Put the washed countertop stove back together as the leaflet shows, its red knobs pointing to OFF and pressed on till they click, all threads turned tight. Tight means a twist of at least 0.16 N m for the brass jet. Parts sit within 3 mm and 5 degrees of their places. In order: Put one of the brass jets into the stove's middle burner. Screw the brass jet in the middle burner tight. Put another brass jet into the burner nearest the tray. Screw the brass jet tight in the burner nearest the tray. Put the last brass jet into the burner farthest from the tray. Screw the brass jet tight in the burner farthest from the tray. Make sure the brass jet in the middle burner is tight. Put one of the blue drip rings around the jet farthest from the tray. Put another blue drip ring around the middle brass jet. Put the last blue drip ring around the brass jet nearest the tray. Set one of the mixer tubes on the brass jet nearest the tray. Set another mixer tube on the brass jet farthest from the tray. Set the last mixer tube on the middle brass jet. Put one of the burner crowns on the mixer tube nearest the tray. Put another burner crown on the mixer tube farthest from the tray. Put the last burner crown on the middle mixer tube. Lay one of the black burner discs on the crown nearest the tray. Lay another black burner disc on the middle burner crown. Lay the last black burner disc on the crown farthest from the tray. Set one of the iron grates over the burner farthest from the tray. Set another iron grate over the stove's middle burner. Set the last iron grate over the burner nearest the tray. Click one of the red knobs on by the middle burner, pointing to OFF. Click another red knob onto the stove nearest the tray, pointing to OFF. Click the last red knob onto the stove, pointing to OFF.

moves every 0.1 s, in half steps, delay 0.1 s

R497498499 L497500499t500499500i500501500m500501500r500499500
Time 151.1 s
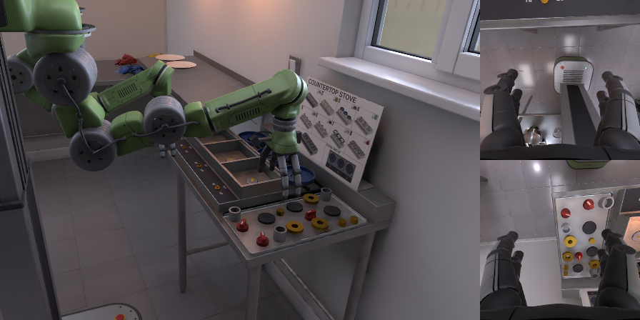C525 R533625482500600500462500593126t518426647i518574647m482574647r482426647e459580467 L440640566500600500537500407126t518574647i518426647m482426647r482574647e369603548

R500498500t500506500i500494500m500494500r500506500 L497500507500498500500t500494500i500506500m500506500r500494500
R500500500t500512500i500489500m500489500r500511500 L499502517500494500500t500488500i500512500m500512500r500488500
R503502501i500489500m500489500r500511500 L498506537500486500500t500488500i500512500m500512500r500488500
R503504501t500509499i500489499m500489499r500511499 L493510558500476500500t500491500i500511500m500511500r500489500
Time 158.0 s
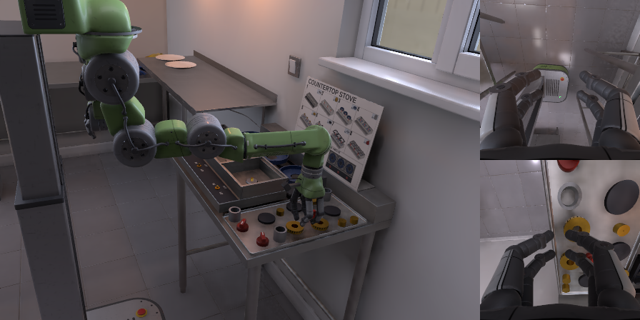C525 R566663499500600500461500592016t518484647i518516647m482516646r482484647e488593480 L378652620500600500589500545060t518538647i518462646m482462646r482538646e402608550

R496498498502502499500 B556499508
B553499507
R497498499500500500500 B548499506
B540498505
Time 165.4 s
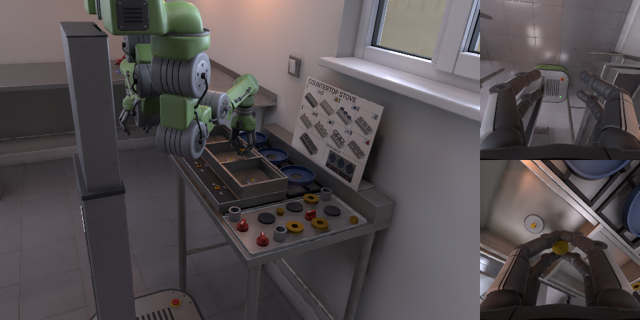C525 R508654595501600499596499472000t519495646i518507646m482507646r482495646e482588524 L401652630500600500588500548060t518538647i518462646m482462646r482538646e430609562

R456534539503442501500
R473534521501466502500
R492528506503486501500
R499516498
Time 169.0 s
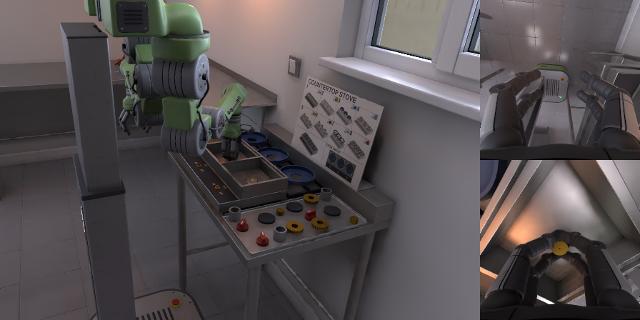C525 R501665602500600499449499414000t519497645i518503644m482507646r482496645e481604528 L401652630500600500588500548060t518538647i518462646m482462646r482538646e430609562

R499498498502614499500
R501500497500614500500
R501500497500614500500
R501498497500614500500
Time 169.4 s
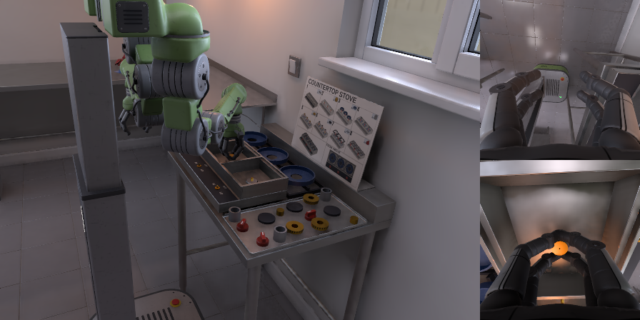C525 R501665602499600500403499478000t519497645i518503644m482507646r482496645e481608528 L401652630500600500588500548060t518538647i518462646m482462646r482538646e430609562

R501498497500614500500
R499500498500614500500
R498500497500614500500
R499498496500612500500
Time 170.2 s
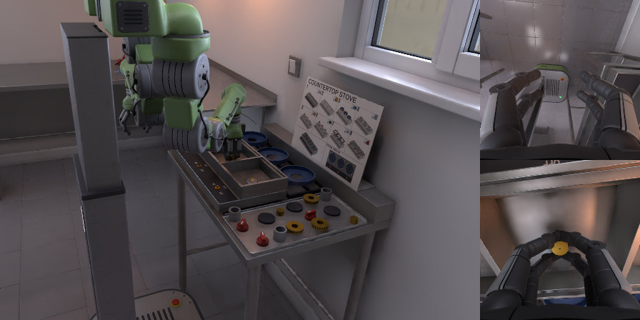C525 R501665602500600500494500600000t519497645i518503644m482507646r482496645e481614528 L401652630500600500588500548060t518538647i518462646m482462646r482538646e430609562

R498500497500610500500
R498500497500596500500
R498500497500574500500t499505498m500488495
R498500497500544500500t499501499i500497498m500493497r500505497
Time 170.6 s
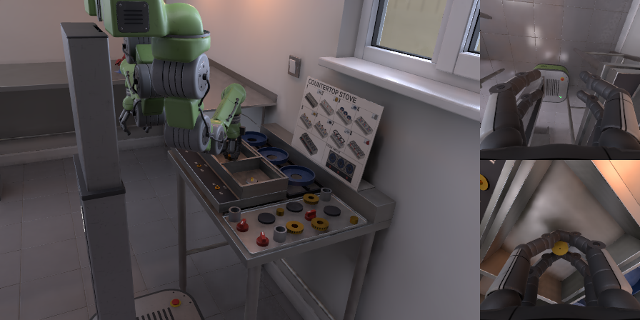C525 R501665602500600500549500587000t519497645i518503644m482507646r482496645e481617529 L401652630500600500588500548060t518538647i518462646m482462646r482538646e430609562

Rt499493501i500506501m500502500r500496500
Rt499487502i500512502m500508501r500489501
Rt500486503i500513503m500508501r500488502
Rt500490502i500513503m500507501r500488502
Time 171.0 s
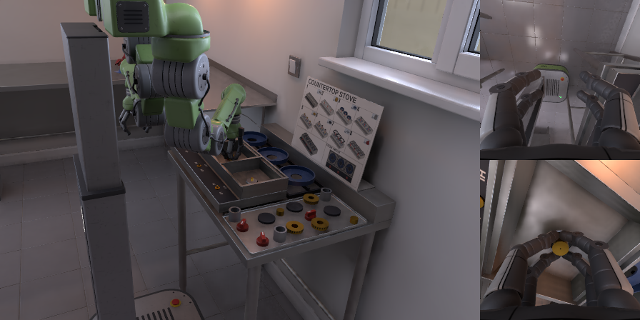C525 R500665602500600500556500583009t518486646i518512646m482513646r482489646e481617529 L401652630500600500588500548060t518538647i518462646m482462646r482538646e430609562

Rt500497500i500507501r500494500
Ri500502500r500498500
R499498498500494500500i500499500r500501500
R501496497500472500500t500501500i500498500
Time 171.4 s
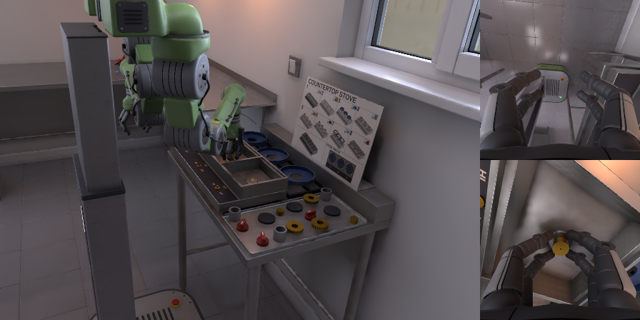C525 R500665602500600500554500584018t518483647i518518647m482516647r482483647e481617529 L401652630500600500588500548060t518538647i518462646m482462646r482538646e430609562

R501496497501442502500
R501498497501412502500
R499500498500392500500
R499498498502382499500
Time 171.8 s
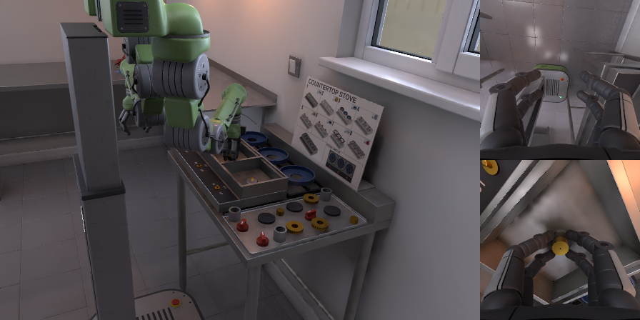C525 R501665602500600500490500600016t518484647i518516647m482516647r482484647e481615529 L401652630500600500588500548060t518538647i518462646m482462646r482538646e430609562

R499496498502380499500
R501498497500382500500e500482500
R501498497500380500500
R499498498500380500500
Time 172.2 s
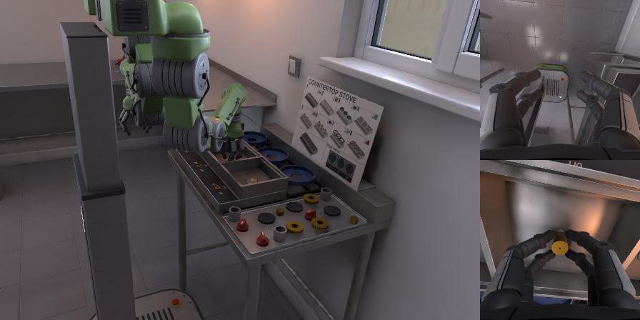C525 R501665602499600500425499566016t518484647i518516647m482516647r482484647e481612528 L401652630500600500588500548060t518538647i518462646m482462646r482538646e430608562

R498500497500380500500
R499498498500380500500
R501498497500380500500
R499498496500380500500
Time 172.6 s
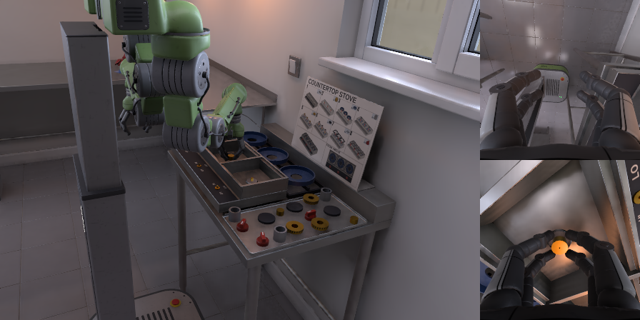C525 R501665602499600499403499476016t518484647i518516647m482516647r482484647e481609529 L401652630500600500588500548060t518538647i518462646m482462646r482538646e430608562

R498498497502382499500
R499498498502380499500
R499498498500380500500
R499500498500380500500
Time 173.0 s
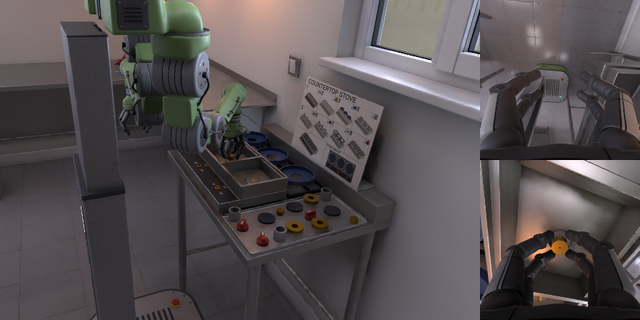C525 R501665602500600499445499416016t518484647i518516647m482516647r482484647e481607528 L401652630500600500588500548060t518538647i518462646m482462646r482538646e430608562

R499500498500380500500
R498500497500380500500
R498498497500380500500
R501498497502380499500
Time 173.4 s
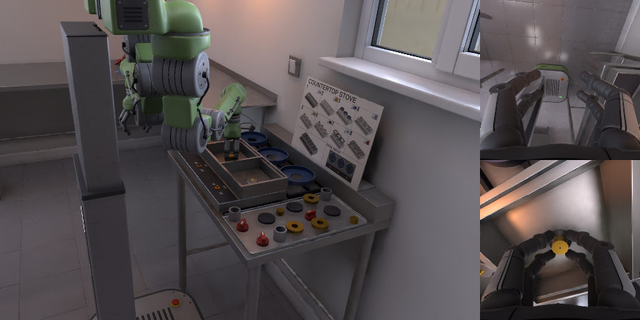C525 R501665602500600499528499404016t518484647i518516647m482516647r482484647e480604528 L401652630500600500588500548060t518538647i518462646m482462646r482538646e430608562

R501498497500380500500
R499498498500380500500
R499498498501382502500
R498498497501382502500
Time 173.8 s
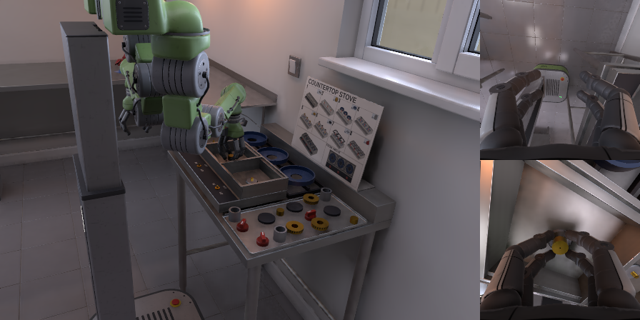C525 R501665602500600500595500468016t518484647i518516647m482516647r482484647e480601528 L401652630500600500588500548060t518538647i518462646m482462646r482538646e430608562

R499498496500384500500
R499498498500398500500
R499498498500420500500t500503500i500497500m500497500r500503500
R501498497500456500500t500505500i500495500m500494500r500505500
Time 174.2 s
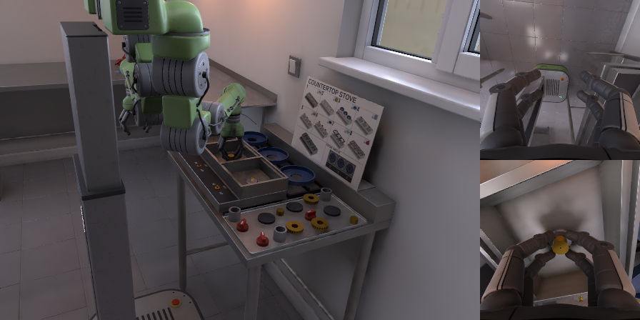C525 R501665602500600500596500528015t518485647i518516647m482516647r482484647e480598528 L401652630500600500588500548060t518538647i518462646m482462646r482538646e430608562

R501498497502484499500t500505500i500495500r500506500
Rt500505500i500494500m500494500r500506500
R499500498500500500500t500505500i500494500m500494500r500506500
Rt500505500i500494500m500494500r500506500
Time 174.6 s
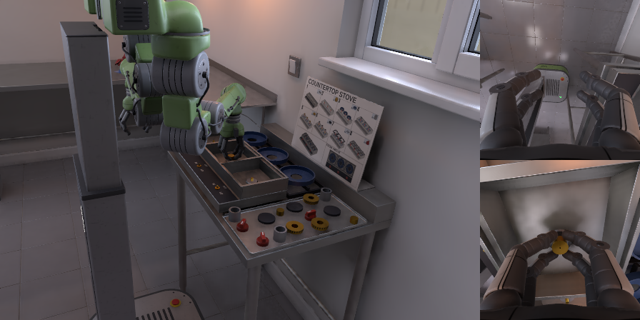C525 R501665602501600500594499535002t518491647i518510647m482509647r482491647e480598528 L401652630500600500588500548060t518538647i518462646m482462646r482538646e430608562

Ri500497499m500497499r500503499
R498498497t500504498i500493497m500493497r500507497
Rt500508496i500488494m500487494r500513494
Rt500510495i500484493m500485493r500516493
Rt500506497i500489495m500489495r500511495
Ri500490496
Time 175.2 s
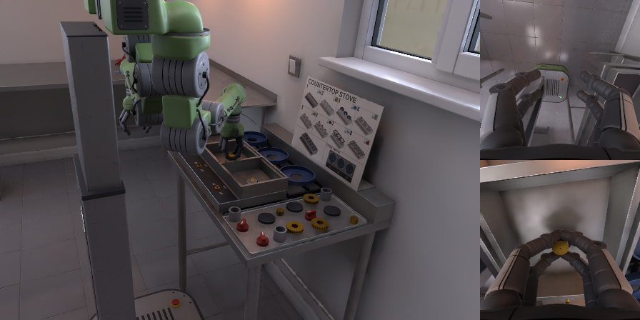C525 R501665602501600500594499535000t519495646i518507647m482506647r482494646e480598528 L401652630500600500588500548060t518538647i518462646m482462646r482538646e430608562

hold
hold
R498496497
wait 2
R499498498500528500500
R499498498500560500500
R499496498500592500500
R499498498502610499500t500507497i500488495m500488495r500511495
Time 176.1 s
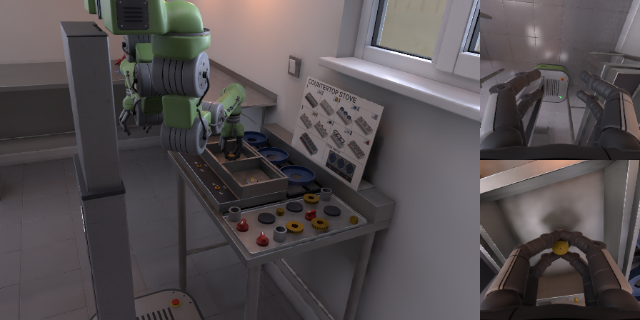C525 R501665602500600500600500508000t519494646i518506647m482506647r482494646e480599528 L401652630500600500588500548060t518538647i518462646m482462646r482538646e430608562

R499498498502618499500t500508496i500487494m500487494r500513494
R499498498500620500500t500509496i500486493m500486493r500514493
R499498498500622500500e501510504
R499498498500622500500
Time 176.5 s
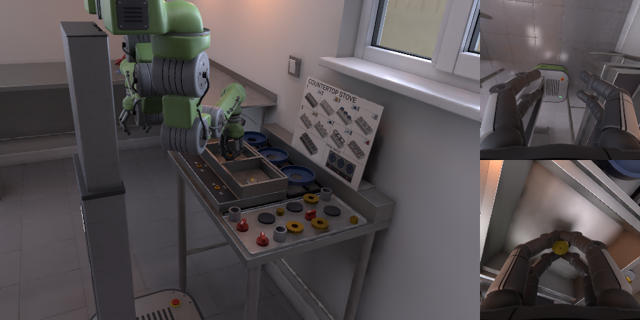C525 R501665602500600499572499431000t519495646i518506646m482506647r482495646e480603528 L401652630500600500588500548060t518538647i518462646m482462646r482538646e430608562

R499496498500620500500
R499498498500620500500
R499498498502622499500
R499496498502622499500
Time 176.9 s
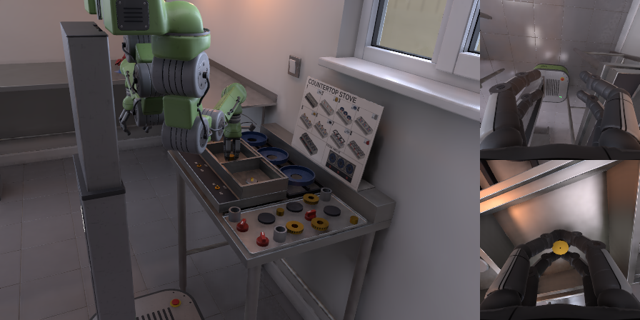C525 R501665602500600499494499400000t519495646i518506646m482506646r482495646e480606528 L401652630500600500588500548060t518538647i518462646m482462646r482538646e430608562

R499498498500620500500
R499498498500620500500
R499496498500620500500
R499496498500620500500
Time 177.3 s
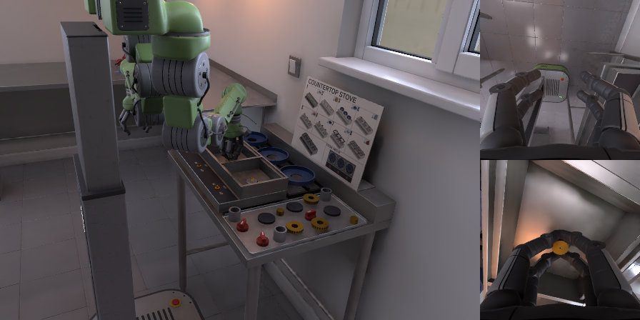C525 R501665602500600500420500440000t519495646i518506646m482506646r482495646e481610528 L401652630500600500588500548060t518538647i518462646m482462646r482538646e430608562

R499498498500620500500
R498498497500622500500
R498498497500622500500
R498498497500622500500e501508502
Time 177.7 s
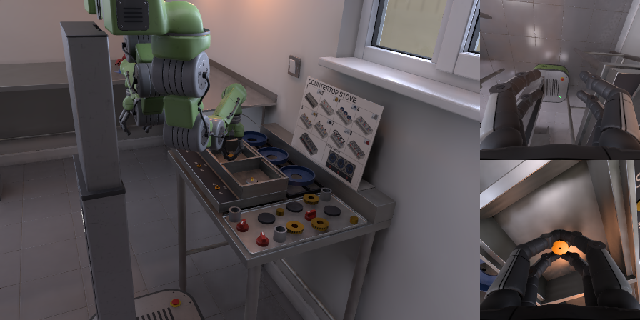C525 R501665602500600500405500532000t519495646i518506646m482506646r482495646e481613529 L401652630500600500588500548060t518538647i518462646m482462646r482538646e430608562

R498498497500620500500
R498498497500620500500
R498498497500620500500
R498498497500620500500
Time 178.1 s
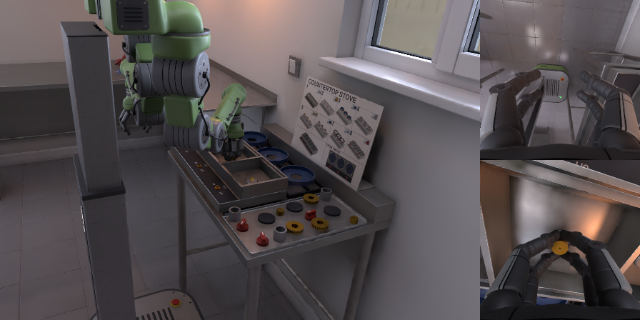C525 R501665602500600500462500593000t519495646i518506646m482506646r482495646e481615529 L401652630500600500588500548060t518538647i518462646m482462646r482538646e430608562

R498498497502622499500
R498498497502618499500
R498498497500602500500
R498498497501580502500i500487494r500513494
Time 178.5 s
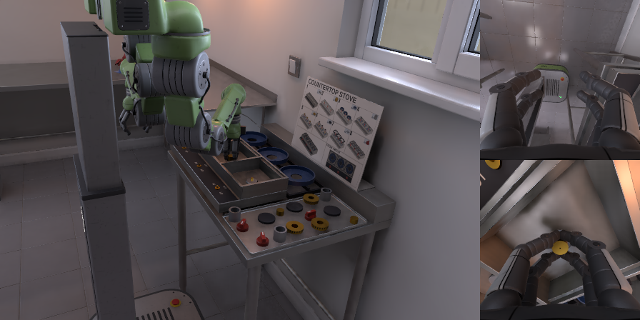C525 R501665602501600500534499594000t519495646i518506646m482506646r482495646e481618529 L401652630500600500588500548060t518538647i518462646m482462646r482538646e430608562

R498496497501546502500t500504498i500492496m500492496r500508496
Rt500496500i500502499m500502499r500497499
Rt500490500i500509500m500509500r500490500
Ri500509500m500509500r500490500
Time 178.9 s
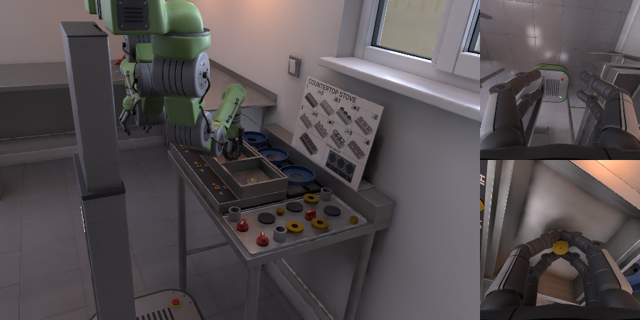C525 R501665602500600500559500581000t519493646i518507646m482508646r482493646e481618529 L401652630500600500588500548060t518538647i518462646m482462646r482538646e430608562

R499498498i500509501m500509501r500491501
Rr500496501
Ri500502500m500502500
R501498497500496500500
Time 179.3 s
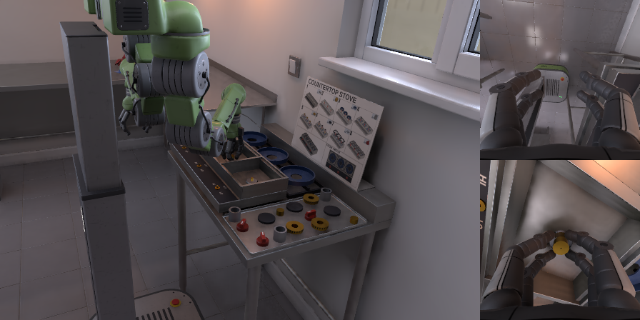C525 R500665602500600501559500581015t519485646i518516647m482517647r482484647e481618529 L401652630500600500588500548060t518538647i518462646m482462646r482538646e430608562

R501498497500472500500m500499500
R499498498500442500500
R499498498502412499500
R499498498502392499500
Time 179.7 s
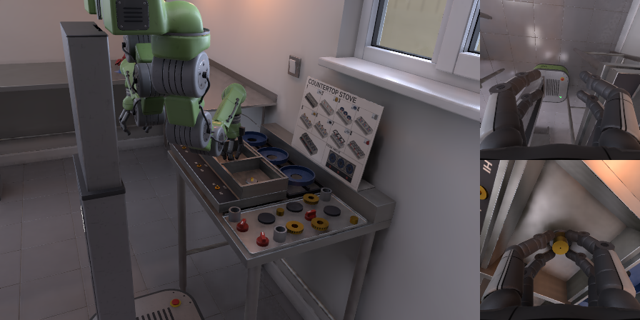C525 R501665602500600500535500594016t519485646i518516646m482516647r482484647e481617529 L401652630500600500588500548060t518538647i518462646m482462646r482538646e430608562

R499498498500382500500
R501498497500380500500
R501498497500382500500
R499498498500382500500
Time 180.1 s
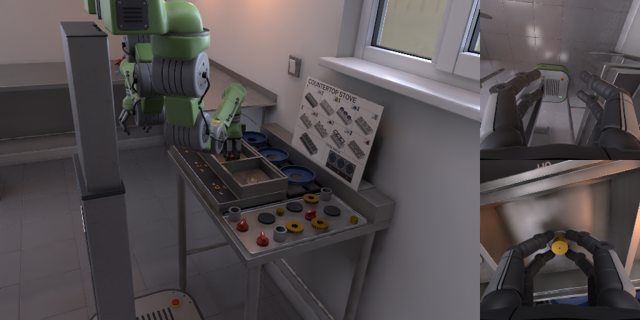C525 R501665602499600500453499589016t519485646i518516646m482516647r482484647e481615529 L401652630500600500588500548060t518538647i518462646m482462646r482538646e430608562

R499498498500380500500
R498498497500380500500
R499498496502380499500
R499498498502380499500
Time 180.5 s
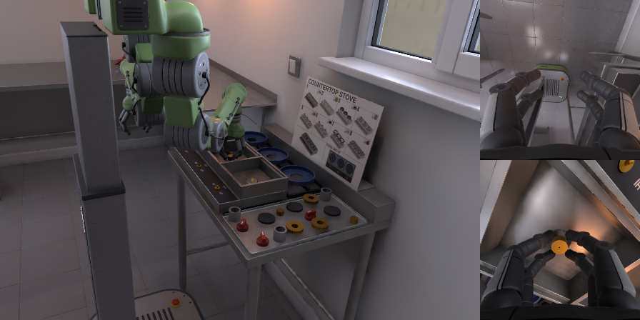C525 R501665602499600500403499523016t519485646i518516646m482516647r482484647e481613529 L401652630500600500588500548060t518538647i518462646m482462646r482538646e430608562

R499498498500380500500
R499498498500380500500
R499498498500380500500
R499500498500380500500
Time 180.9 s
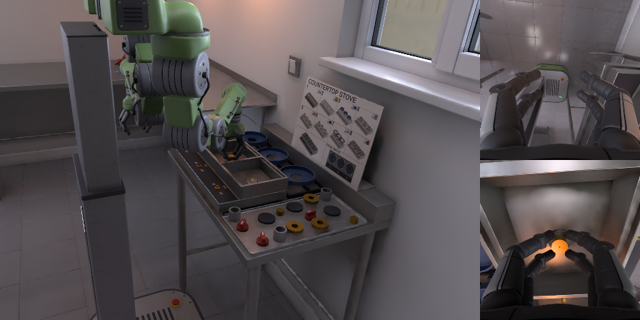C525 R501665602499600499419499441016t519485646i518516646m482516647r482484647e481610529 L401652630500600500588500548060t518538647i518462646m482462646r482538646e430608562

R499498496500380500500
R499498496502380499500
R499498498502380499500
R499500498500382500500
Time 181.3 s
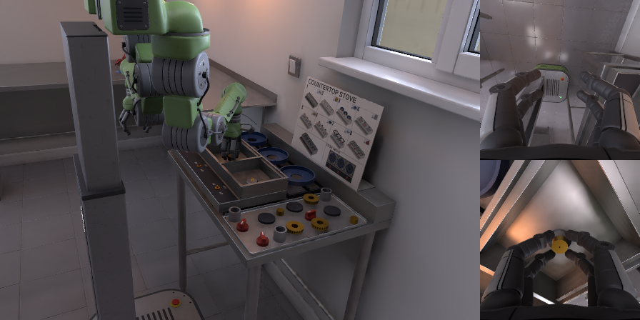C525 R501665602500600499492499400016t519485646i518516646m482516647r482484647e480607528 L401652630500600500588500548060t518538647i518462646m482462646r482538646e430608562

R498500497500382500500
R501498497500380500500
R499498498500380500500
R499498498500380500500
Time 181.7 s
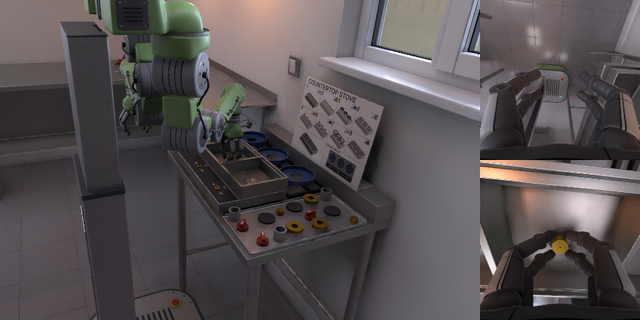C525 R501665602501600499570499428016t519485646i518516646m482516647r482484647e480604528 L401652630500600500588500548060t518538647i518462646m482462646r482538646e430608562

R498498497501380502500
R501498497501384502500
R499498496500400500500
R501498497500422500500t500502501i500498500m500497500r500504500
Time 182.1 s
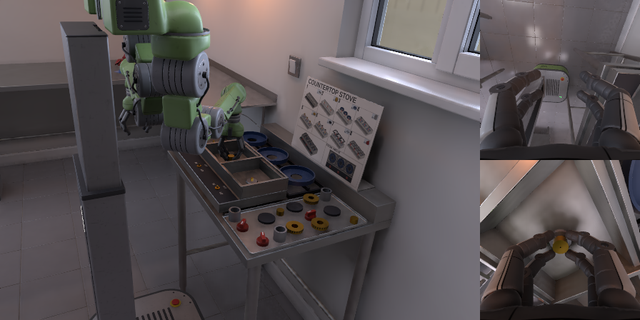C525 R501665602500600500600500504016t519485646i518516646m482516647r482484647e480601528 L401652630500600500588500548060t518538647i518462646m482462646r482538646e430608562

R499498498500454500500t500504501i500495500m500495500r500506500
R499498498m500495500
Rt500506500i500495500m500494500r500506500
Rt500506500i500495500m500494500r500506500
